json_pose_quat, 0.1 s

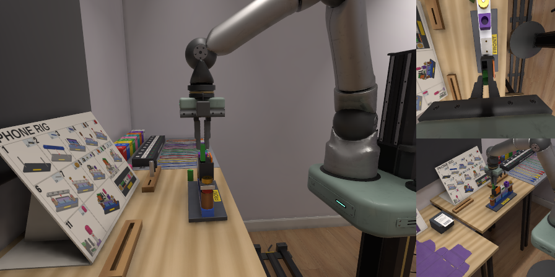R 509 66 994, 0 0 -100, -100 -1 0, 11. Base. Camera 548 654 1129, -9 -98 -20, -100 9 -1
{"arm": {"position": [0.509, 0.066, 0.994], "rotation": [0.002, 0.712, -0.703, 0.000], "gripper": 0.011}, "base": [0.000, 0.000, 0.000]}

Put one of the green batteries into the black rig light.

{"arm": {"position": [0.510, 0.067, 0.989], "rotation": [0.002, 0.712, -0.702, 0.000], "gripper": 0.000}}
